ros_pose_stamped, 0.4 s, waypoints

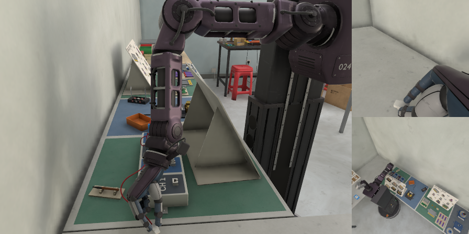R 268 -591 51, 51 18 -84, 26 -96 -5, 1, tips 13 29 105, 13 49 106, 6 37 57, -8 34 51, -18 34 46. Base. Camera 638 -637 460, -88 23 -41, 25 97 0
pose: {position: {x: 0.2681, y: -0.5906, z: 0.0510}, orientation: {x: -0.953, y: -0.118, z: -0.273, w: 0.061}}
gripper: {position: 0.0011}
thumb: {thumb_x: 0.0130, thumb_y: 0.0293, thumb_z: 0.1052}
index: {index_x: 0.0133, index_y: 0.0489, index_z: 0.1064}
middle: {middle_x: 0.0056, middle_y: 0.0370, middle_z: 0.0566}
ring: {ring_x: -0.0079, ring_y: 0.0340, ring_z: 0.0506}
little: {little_x: -0.0177, little_y: 0.0336, little_z: 0.0458}
base: {forward: 0.0000, left: 0.0000, turn_left: 0.000}

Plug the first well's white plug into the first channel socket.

pose: {position: {x: 0.2382, y: -0.5760, z: 0.1103}, orientation: {x: -0.932, y: 0.093, z: -0.307, w: 0.170}}
gripper: {position: 0.0000}
thumb: {thumb_x: 0.0145, thumb_y: 0.0447, thumb_z: 0.1000}
index: {index_x: 0.0162, index_y: 0.0326, index_z: 0.1002}
middle: {middle_x: 0.0056, middle_y: 0.0370, middle_z: 0.0536}
ring: {ring_x: -0.0089, ring_y: 0.0350, ring_z: 0.0474}
little: {little_x: -0.0178, little_y: 0.0347, little_z: 0.0432}
